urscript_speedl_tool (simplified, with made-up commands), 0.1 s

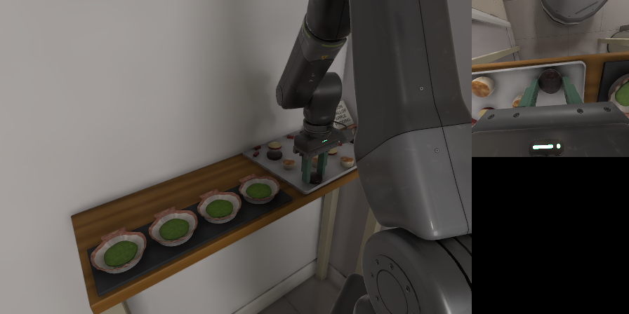R 180 422 632, 0 100 0, -84 0 -54, 43. Base. Camera 443, -3 49 87, 100 6 0

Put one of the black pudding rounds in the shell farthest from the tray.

speedl(in_tool([0.000, 0.000, 0.000, 0.00, 0.00, 0.00]), a=5)
rq_move(162)
set_base([0.000, 0.000, 0.00])
